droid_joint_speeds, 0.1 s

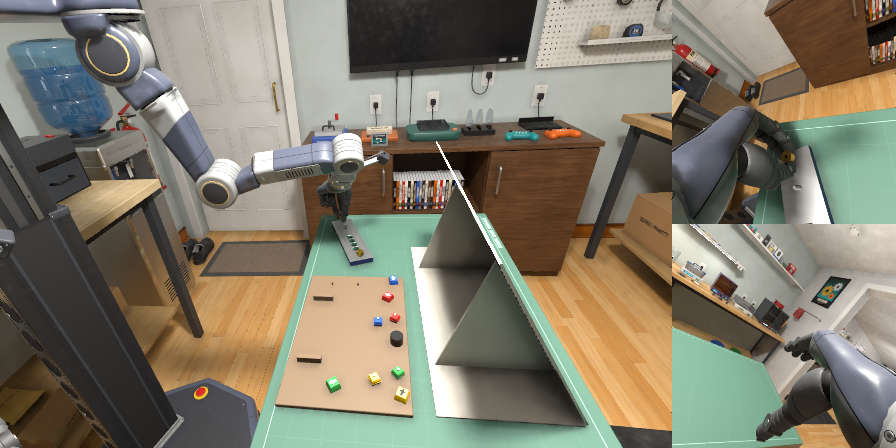R joints 59 96 -135 128 -23 -74 127, 485 -236 250, 64 -5 -77, 76 -5 64, 96, tips 15 -12 123, 21 106 124, 4 106 125, -13 107 122, -28 104 102. L joints 38 27 -17 71 -28 -109 108, 376 489 41, 3 3 -100, 75 -67 0, 7, tips 14 -35 124, 23 -58 125, 6 -57 124, -10 -43 56, -22 -42 51. Torso joints 690. Base. Camera 734 -234 471, -40 77 -49, 90 43 -7

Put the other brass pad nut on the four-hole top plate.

[0.00, 0.00, 0.00, 0.00, 0.00, 0.00, 0.00, 0.00, 0.000, 0.000, 0.000, 0.000, 0.000, 0.000, 0.000, 0.000, 0.000, 0.000, 0.000, 0.000, 0.000, 0.000, 0.000, -0.02, -0.02, 0.00, -0.05, 0.01, 0.05, 0.04, 1.00, 0.000, 0.000, 0.000, 0.000, 0.000, 0.000, 0.000, 0.000, 0.000, 0.000, 0.000, 0.000, 0.000, 0.000, 0.000, 0.000, 0.000, 0.000, 0.00]
